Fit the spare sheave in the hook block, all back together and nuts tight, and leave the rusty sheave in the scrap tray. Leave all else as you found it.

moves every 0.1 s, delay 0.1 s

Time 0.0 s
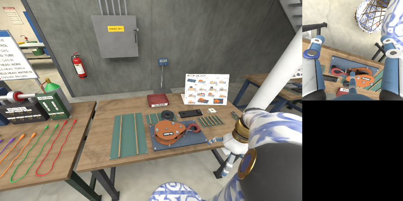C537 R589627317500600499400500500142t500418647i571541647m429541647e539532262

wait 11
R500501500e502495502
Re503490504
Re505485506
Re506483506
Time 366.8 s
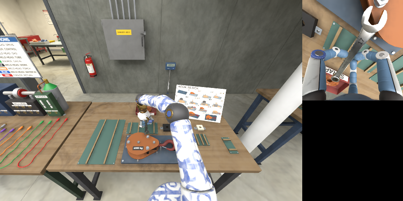C537 R492667399509600500401509494015t500479633i509508631m490508630e528576335

R502499495
R502500494
R502500494
R502499494
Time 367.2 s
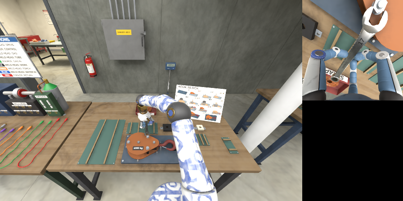C537 R493667397509600500401509494015t500479633i509508631m490508630e530574334

R502498495
R502499494
R502500495499500499500e504499500
hold
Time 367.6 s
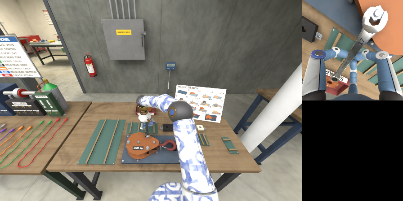C537 R494667395509600500401509494015t500479633i509508631m490508630e531572333

R501499499
R500499499
hold
R501500500500500502500
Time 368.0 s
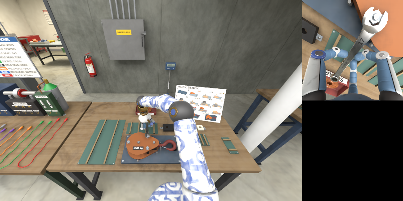C537 R494667394510599499401510494015t500479633i509508631m490508630e531572333

R504500501500500506500
R508500501500501509500
R510500502500504507500
R510500502500507503500
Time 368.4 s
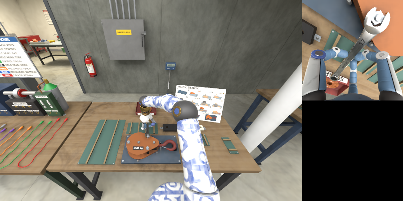C537 R495667394503600499400503495015t500479633i509509631m490508630e536571333

R510500501500508500500
R511500500500509500500
R511500500500509500500t500506497i498493497
R510500500500508500500
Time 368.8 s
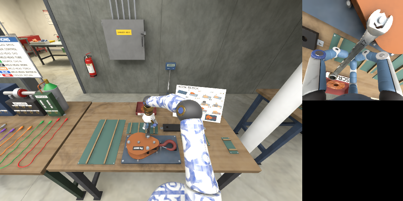C537 R499668394500600499400500507015t500480632i508510631m490508630e539570333

R509499500500506500500
R507499500500505500500
Ri499491497
hold
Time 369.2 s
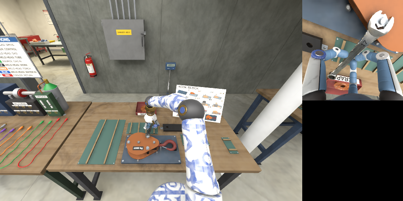C537 R502668394500600499401500516015t500480632i508510631m490508630e540568332

hold
R507499500500505500500
R511500499500510500500
R512500498500512500500
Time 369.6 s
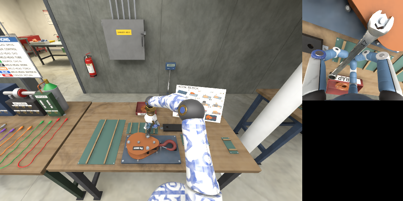C537 R503668393500600499402500520015t500480632i508510631m490508630e540568331

R512499498499512500500
R512499497499513500500i499490497m503498498
R512499497500512500500
R510500497500509500500
